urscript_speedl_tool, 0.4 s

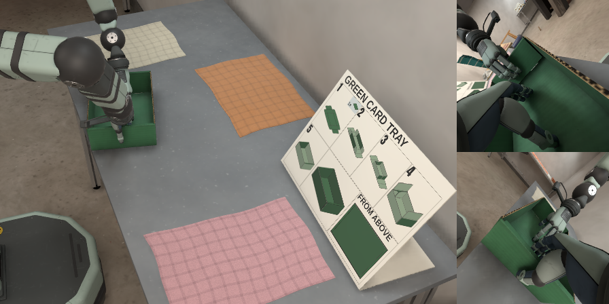R -271 942 1084, 0 100 4, -14 -4 99, 37, tips 13 14 105, 18 64 105, 3 64 105, -11 65 102. L -293 970 1223, 3 100 -3, -28 3 96, 81, tips 13 11 102, 18 -89 104, 3 -90 105, -11 -90 102. Base. Camera 982, 1 68 73, 100 -2 0

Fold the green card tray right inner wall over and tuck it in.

speedl(in_tool([-0.001, -0.013, 0.000, 0.00, 0.00, 0.00]), a=5) # right
rq_move(156) # right
set_thumb([0.000, 0.010, -0.002]) # right
set_index([-0.001, -0.005, -0.001]) # right
set_middle([0.000, 0.000, 0.000]) # right
set_ring([0.000, -0.005, -0.001]) # right
speedl(in_tool([0.000, 0.000, 0.000, 0.00, 0.00, 0.00]), a=5) # left
rq_move(23) # left
set_thumb([0.000, 0.000, 0.000]) # left
set_index([0.000, 0.000, 0.000]) # left
set_middle([0.000, 0.000, 0.000]) # left
set_ring([0.000, 0.000, 0.000]) # left
set_base([0.000, 0.000, 0.000])
